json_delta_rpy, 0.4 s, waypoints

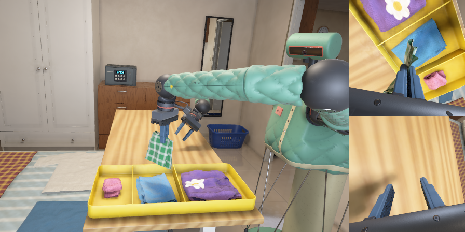R 636 -173 79, 61 30 -73, 77 0 64, 50. L 779 185 201, 0 0 -100, 69 73 0, 3. Base. Camera 897 1035 546, -17 -95 -28, -99 16 7

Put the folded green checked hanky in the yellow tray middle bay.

{"right": {"position": {"x": 0.4, "y": 0.1, "z": -0.1}}, "left": {"position": {"x": 11.4, "y": 61.0, "z": -13.0}, "rotation": {"roll": 1.4, "pitch": -1.2, "yaw": 25.0}}, "base": {"forward": -0.1, "left": 0.2, "turn_left": 0.0}}
